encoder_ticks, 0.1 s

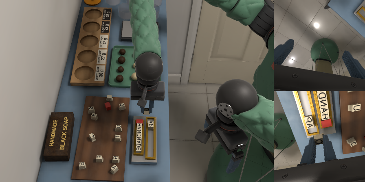R joints 117 36 -110 116 -73 78 5, 665 -73 80, 0 0 -100, 93 -37 0, 17. L joints 125 56 -99 121 -63 98 -115, 595 242 250, 0 0 -100, 0 -100 0, 110. Torso joints 492. Camera 974 611 1038, -24 -61 -76, -93 36 1
3378,2462,795,3365,1222,2934,2109,17,3472,2687,926,3419,1330,3162,737,110,492

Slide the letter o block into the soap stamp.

3374,2451,797,3376,1224,2927,2146,0,3472,2686,926,3419,1330,3162,738,110,492
